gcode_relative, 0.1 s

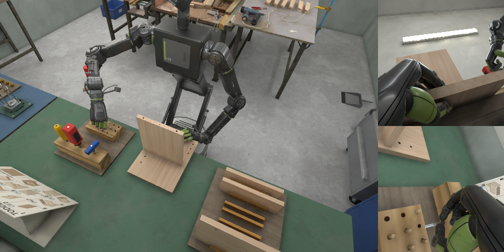R 567 -183 915, 13 -12 -98, 70 71 1, 0, tips 18 35 106, 19 56 107, 6 44 67, -10 42 60, -21 40 54. L 400 154 816, 79 -61 -5, -4 2 -100, 11, tips 16 -32 125, 21 -58 125, 5 -59 125, -12 -59 121, -27 -58 110. Base. Camera 1030 462 1778, -60 -23 -77, -41 91 6

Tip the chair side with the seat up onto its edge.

T1 G91 G1 X0.0 Y0.0 Z0.0 A0.0 B0.0 C0.0 S0.0
T2 G91 G1 X4.8 Y1.4 Z19.2 A0.2 B3.9 C0.4 S0.3
T2 M100 (index) -0.3 -0.4 1.1
T2 M100 (middle) -0.3 -2.0 1.3
